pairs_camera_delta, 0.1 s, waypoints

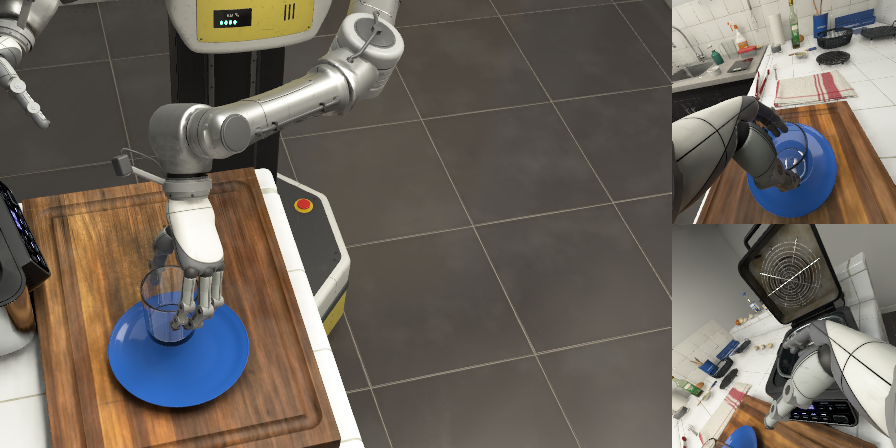R -470 -130 1439, 41 87 -26, -89 31 -34, 104, tips 9 -10 133, 25 112 135, 7 113 135, -11 113 131. L -231 103 1423, -39 74 55, -56 -66 49, 69, tips 12 -8 134, 25 -91 135, 7 -94 135, -11 -89 131. Camera 1288, 9 -66 -75

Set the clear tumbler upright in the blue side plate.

R: position x=+0 y=-1 z=+0 rotation rx=-0.1 ry=+0.0 rz=+0.0 | L: position x=+10 y=+32 z=+4 rotation rx=-0.7 ry=-0.3 rz=-0.5 grip=-14 thumb thumb_x=+1 thumb_y=-28 thumb_z=-3 index index_x=-1 index_y=+14 index_z=-1 middle middle_x=+0 middle_y=+10 middle_z=-1 ring ring_x=+0 ring_y=+4 ring_z=+0
